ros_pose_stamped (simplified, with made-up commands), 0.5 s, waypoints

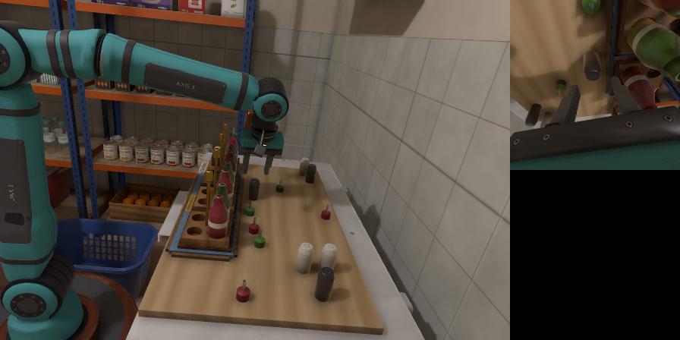R 609 184 114, -6 31 -95, -98 -18 1, 50. Camera 603 -657 472, 0 92 -39, 99 4 9
pose: {position: {x: 0.6090, y: 0.1843, z: 0.1139}, orientation: {x: -0.756, y: 0.634, z: 0.127, w: 0.101}}
gripper: {position: 0.0499}

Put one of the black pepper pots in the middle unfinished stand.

pose: {position: {x: 0.6104, y: 0.1844, z: 0.0682}, orientation: {x: -0.755, y: 0.634, z: 0.127, w: 0.105}}
